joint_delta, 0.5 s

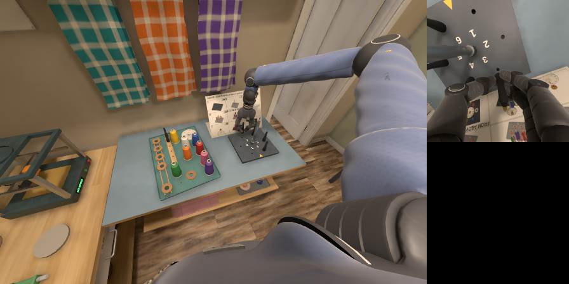R joints 104 53 -123 95 -67 6 67, 771 -461 99, 0 0 -100, 44 90 0, 5, tips 0 -14 175, 15 12 177, -15 14 178. Torso joints 779. Base. Camera 133 -34 764, 65 -21 -73, -31 -95 0

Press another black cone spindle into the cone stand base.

R472500501497519482500495t500512495i500493497m500487495 B500500500
